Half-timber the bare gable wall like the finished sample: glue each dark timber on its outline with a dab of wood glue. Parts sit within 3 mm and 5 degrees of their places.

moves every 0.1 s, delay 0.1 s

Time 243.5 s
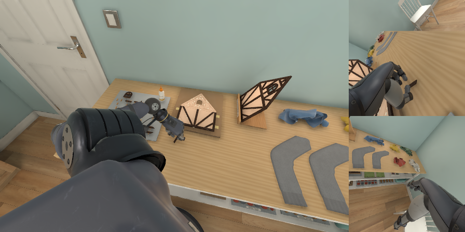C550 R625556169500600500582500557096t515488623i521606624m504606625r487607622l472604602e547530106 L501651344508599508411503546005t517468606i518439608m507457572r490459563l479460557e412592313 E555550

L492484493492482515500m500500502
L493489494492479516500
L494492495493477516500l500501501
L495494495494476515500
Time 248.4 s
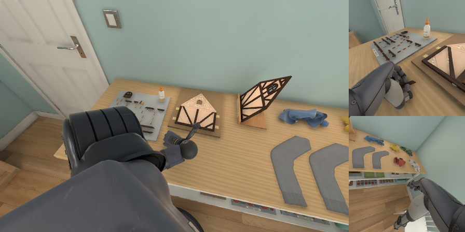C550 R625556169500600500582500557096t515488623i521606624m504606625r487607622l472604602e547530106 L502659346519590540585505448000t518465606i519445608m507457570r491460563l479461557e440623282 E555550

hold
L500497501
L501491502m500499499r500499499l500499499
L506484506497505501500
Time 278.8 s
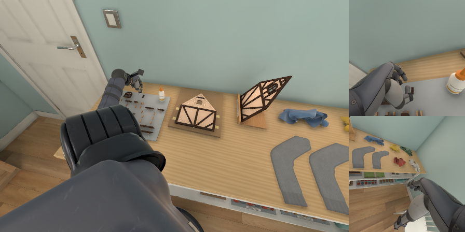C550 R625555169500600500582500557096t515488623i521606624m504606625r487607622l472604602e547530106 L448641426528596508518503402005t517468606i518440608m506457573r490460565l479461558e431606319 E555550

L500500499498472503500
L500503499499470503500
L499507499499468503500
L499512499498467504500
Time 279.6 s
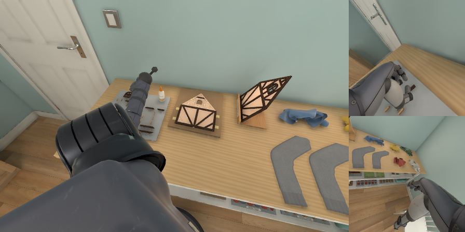C550 R625556169500600500582500557096t515488623i521606624m504606625r487607622l472604602e547530106 L447650425506598520588504453005t517468606i518439608m506457574r490460566l479461559e454613324 E555550

L500512500500491501500
hold
hold
L500504499499495500500
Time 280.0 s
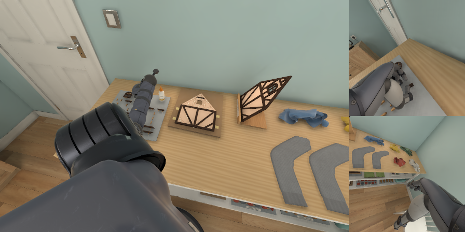C550 R625555169500600500582500557096t515488623i521606624m504606625r487607622l472604602e547530106 L447653425503598520592505460005t517468606i518439608m506457574r490460566l479461559e457613325 E555550

L501508498499490501500
L501509499
L501507500500498500500
L500504500
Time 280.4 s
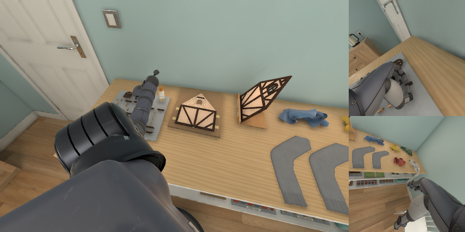C550 R625556169500600500582500557096t515488623i521606624m504606625r487607622l472604602e547530106 L447657425501598519595506469005t517468606i518439608m506457574r490460566l479461559e460612326 E555550

hold
hold
hold
Lt500496501i500505500
hold
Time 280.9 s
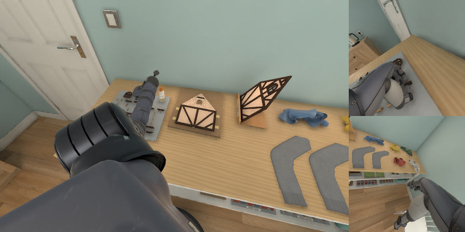C550 R625556169500600500582500557096t515488623i521606624m504606625r487607622l472604602e547530106 L447657425501598520595505469003t517467606i518441608m506457574r490460566l479461559e460612327 E555550

Li500506500
Lt500497500i501506500
Li501506500
Lt500501499i500501499
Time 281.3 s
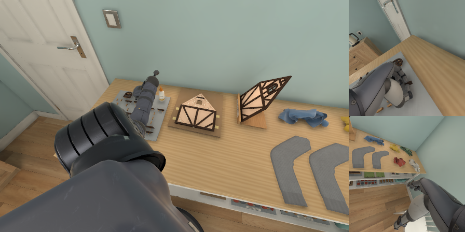C550 R625556169500600500582500557096t515488623i521606624m504606625r487607622l472604602e547530106 L447657425501598520595505469000t517465607i519445609m506457574r490460566l479461559e460612327 E555550

Lt500500498i500502497m500500498r500500498l500500499
Lm500500497r500500497l500500497
Lt501497499i501503499m500500497
L500500500m500500497r500500497l501500497
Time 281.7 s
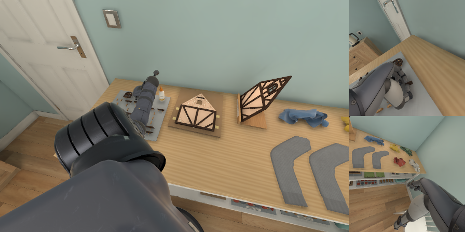C550 R625556169500600500582500557096t515488623i521606624m504606625r487607622l472604602e547530106 L447657425501598520595505469000t517466606i519445608m507457572r490460563l478461557e460612327 E555550

Lm500500497r500499498l501499498
L500499500t500497499i500503499r500499498
L502494502
L504487504
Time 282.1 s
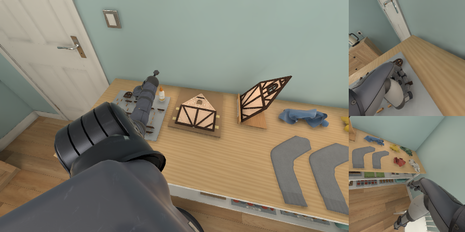C550 R625555169500600500582500557096t515488623i521606624m504606625r487607622l472604602e547530106 L447656425501598519595505469000t518466606i519446608m507457569r490459561l479460555e460612327 E555550

L510478509499499499500
L518472512
L530467516498499498500
L539465517498498497500
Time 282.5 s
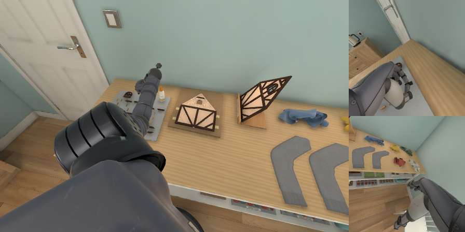C550 R625555169500600500582500557096t515488623i521606624m504606625r487607622l472604602e547530106 L458642431503598517595502470000t517466607i519446609m507457569r490459561l479460555e465607334 E555550

L548467515498498497500
L554472511497498497500
L558478505498498498500
L561483499499498499500
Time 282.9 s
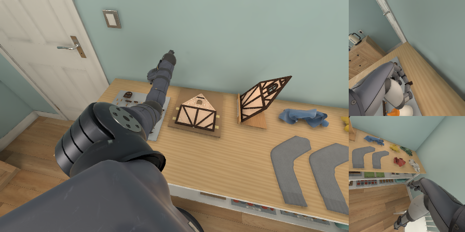C550 R625556169500600500582500557096t515488623i521606624m504606625r487607622l472604602e547530106 L482631434506599514596498473000t517466607i519446609m507457569r490459561l479460555e481597342 E555550

L562490493
L561495488500499499500
L560501482501498500500
L558507476501498501500
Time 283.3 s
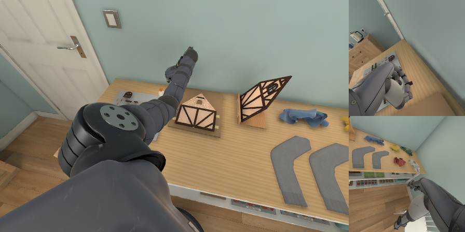C550 R625555169500600500582500557096t515488623i521606624m504606625r487607622l472604602e547530106 L508630428505599515597499476000t517466607i519446609m507457569r490459561l479460555e496593341 E555550

L555513471502498501500
L550519467503498501500
L544525463504498502500e518515476
L538530462504498502500
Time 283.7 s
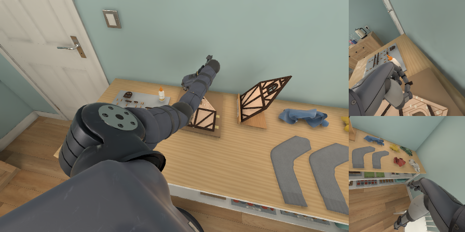C550 R625556169500600500582500557096t515488623i521606624m504606625r487607622l472604602e547530106 L527637415502598520598502479000t517466607i519446609m507457569r490459561l479460555e507598332 E555550

L528532465503498502500
L520531469503499502500
L512526477
L506520485
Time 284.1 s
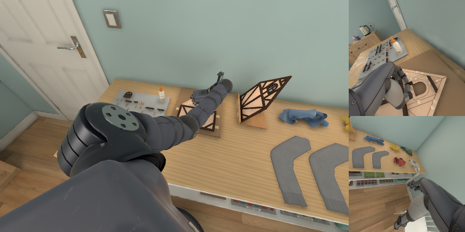C550 R625556169500600500582500557096t515488623i521606624m504606625r487607622l472604602e547530106 L536650402499597524598506480000t517466607i519446609m507457569r490459561l479460555e511604323 E555550

L502511493
hold
hold
hold
hold
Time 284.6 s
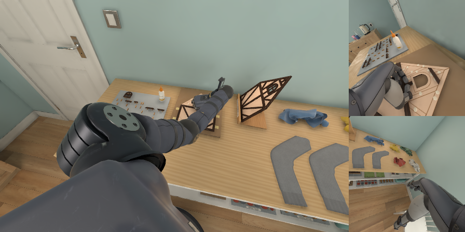C550 R625556169500600500582500557096t515488623i521606624m504606625r487607622l472604602e547530106 L537653400500597524598505480000t517466607i519446609m507457569r490459561l479460555e511605321 E555550

hold
L500499501
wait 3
L498502499
L497503499
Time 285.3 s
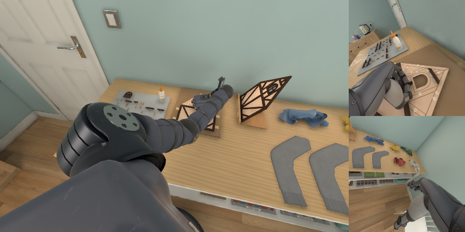C550 R625556169500600500582500557096t515488623i521606624m504606625r487607622l472604602e547530106 L537653400500597524598505480000t517466607i519446609m507457569r490459561l479460555e511605321 E555550

L498504499
L500503499
L500503499
L500502498
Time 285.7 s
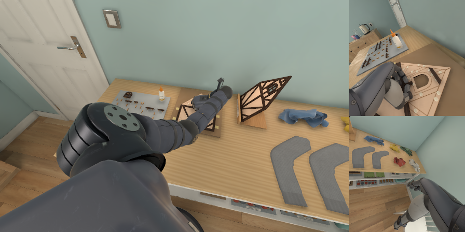C550 R625556169500600500582500557096t515488623i521606624m504606625r487607622l472604602e547530106 L536654400500597524598505480000t517466607i519446609m507457569r490459561l479460555e510605321 E555550

hold
L500502499
hold
L500502500
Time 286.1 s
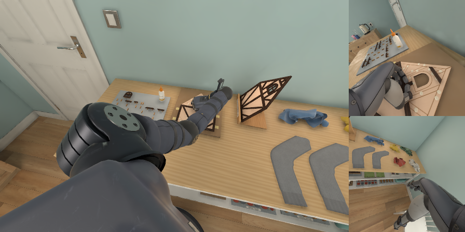C550 R625556169500600500582500557096t515488623i521606624m504606625r487607622l472604602e547530106 L536655400500597524598505480000t518466606i519446609m507457569r490459561l479460555e510606321 E555550

hold
hold
L500500500
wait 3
Lt500499500i500502499
L500501500t500499500i500501500
L499501500t500501500i500499500
Lt500503501i500497500
Lt500504500i500495500
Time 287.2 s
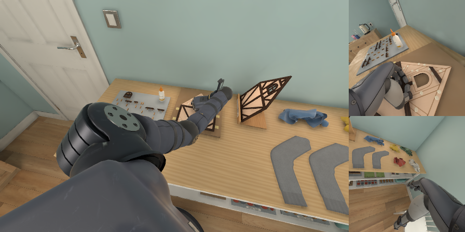C550 R625556169500600500582500557096t515488623i521606624m504606625r487607622l472604602e547530106 L536655399500597524598505480000t518466606i519446609m507457569r490459561l479460555e510606321 E555550

Lt500505501
Lt500505501i499497500
Lt500504501
L501500500t500503500
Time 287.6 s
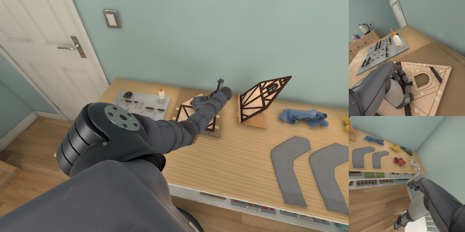C550 R625556169500600500582500557096t515488623i521606624m504606625r487607622l472604602e547530106 L536655399500597524598505480007t518471606i518440609m507457569r490459561l479460555e510606321 E555550

L502496500499500499500
L504493500499500498500
L509494499499501494500t500498500i500498499m500500502r500500502l500500501
L511498497499502493500t500496500r500501503l500501502
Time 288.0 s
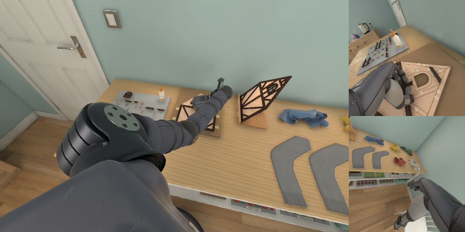C550 R625556169500600500582500557096t515488623i521606624m504606625r487607622l472604602e547530106 L537653399502597523598502480009t518472606i518440609m507457569r490459561l479460555e510606320 E555550

L507502498t500496500m500499503l500502503
L502503500m500500502r500500502
L500504501m500500502r500500502l500500502
L500504500m500500502r500500502
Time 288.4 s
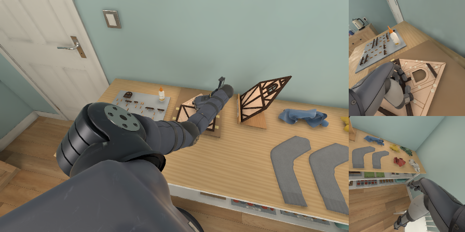C550 R625556169500600500582500557096t515488623i521606624m504606625r487607622l472604602e547530106 L540654399508597522598497479006t518468606i518438608m507457572r490460565l479461558e511606320 E555550

Lm500500502
hold
L500502500i500500501
hold
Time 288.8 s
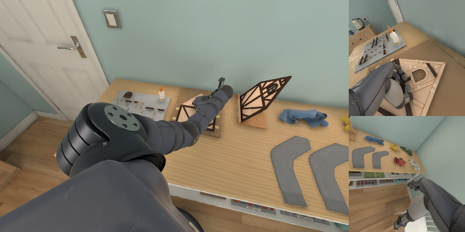C550 R625556169500600500582500557096t515488623i521606624m504606625r487607622l472604602e547530106 L540654399507597522598497479005t518468606i518438607m507457574r490460566l478461559e511606320 E555550

L500499500
L500492500
L500489500
L500492500500500499500
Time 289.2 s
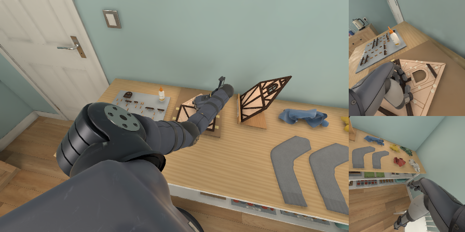C550 R625556169500600500582500557096t515488623i521606624m504606625r487607622l472604602e547530106 L540652399508597522598497479005t518468606i518438608m507457574r490460566l478461559e511606319 E555550

hold
hold
hold
hold
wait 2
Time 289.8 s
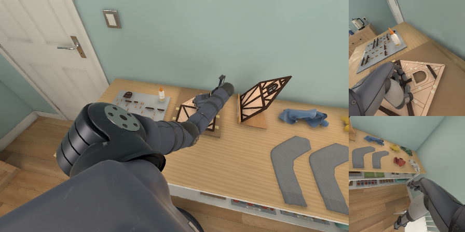C550 R625556169500600500582500557096t515488623i521606624m504606625r487607622l472604602e547530106 L540651399508597522598496479005t518468606i518438608m507457574r490460566l478461559e511606320 E555550

hold
L495493498t499506501i499494500
L488485497t499514501i498485499
L474484496t498516503i497483502
L460487495t498511502i498488502
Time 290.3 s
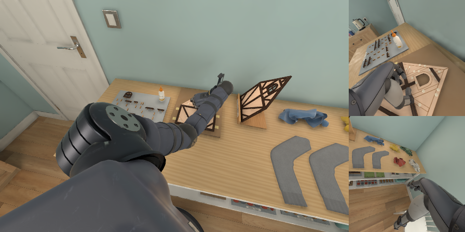C550 R625556169500600500582500557096t515488623i521606624m504606625r487607622l472604602e547530106 L532646397508597522598496479027t516482609i516423609m507457574r490460566l478461559e507610318 E555550

L447492497t499506501
L440495500
L437497504t500502500
L436498507
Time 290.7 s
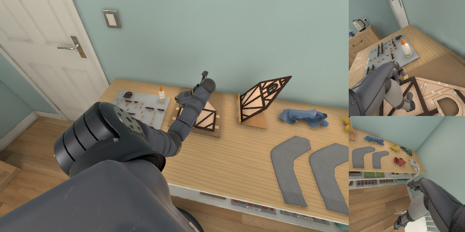C550 R625556169500600500582500557096t515488623i521606624m504606625r487607622l472604602e547530106 L510643397509597522598496478032t516486609i515420610m507457574r490460566l478461559e491618314 E555550

L436500509500500501500e458508500
L437501511e458505501
L437502513500501502500e461502502
L438502515500501504500e463500502
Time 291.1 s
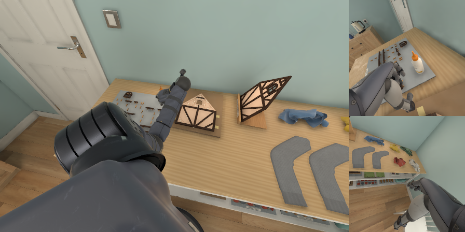C550 R625556169500600500582500557096t515488623i521606624m504606625r487607622l472604602e547530106 L482644402508597522597497478033t516486609i515420610m507457574r490460566l479461559e473621315 E555550

L439503517501501505500e465497503
L440503518501501505500e467495504
L440504520501501505500e469492506
L441505523500501504500
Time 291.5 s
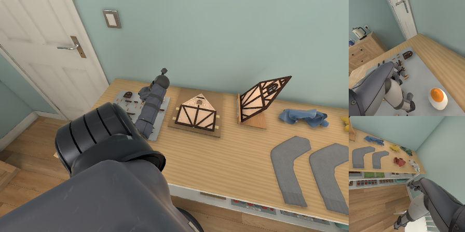C550 R625556169500600500582500557096t515488623i521606624m504606625r487607622l472604602e547530106 L455645410501597523597505476033t516486609i515420610m507457574r490460566l479461559e458618317 E555550

L442507526500500503500
L445509527500499502500
L452510527499498500500
L461510525498498499500
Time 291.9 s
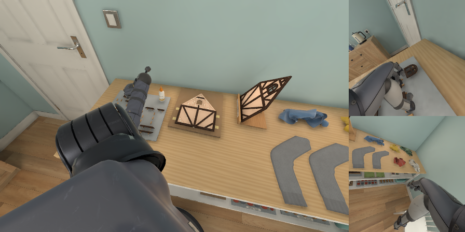C550 R625556169500600500582500557096t515488623i521606624m504606625r487607622l472604602e547530106 L430649423499598521597506477033t516486609i515420610m507457574r490460566l479461559e450612325 E555550

L472511520499498499500
L482511515499498500500
L492507508
hold
